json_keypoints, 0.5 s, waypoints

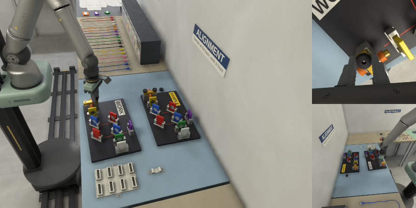R 375 -171 86, 0 1 -100, -50 -86 0, 24. Base. Camera 394 -1095 869, 24 70 -67, 96 -27 7
{"arm": {"points": [375.3, -171.3, 206.5, 386.1, -151.5, 86.5, 363.8, -189.8, 86.4]}, "base": [0.0, 0.0, 0.000]}

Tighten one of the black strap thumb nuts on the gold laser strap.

{"arm": {"points": [375.7, -171.6, 205.4, 386.0, -171.0, 85.4, 366.0, -170.8, 85.4]}, "base": [0.0, -0.1, 0.000]}
